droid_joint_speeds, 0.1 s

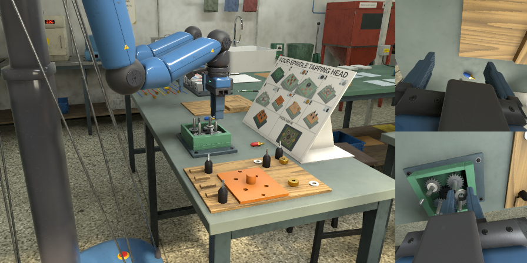R joints -26 5 104 0 -108 22, 421 -47 117, 0 0 -100, 8 -100 0, 23. L joints 22 5 103 0 -108 67, 432 361 115, 0 0 -100, 100 -2 0, 94. Torso joints 770. Base. Camera 126 -1031 415, 22 92 -33, 97 -23 0

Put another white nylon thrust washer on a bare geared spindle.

[-0.10, 0.03, -0.13, -0.03, 0.09, 0.09, 1.00, 0.00, 0.00, 0.01, 0.00, 0.00, 0.00, 0.00, 0.000, 0.000, 0.000, 0.00]
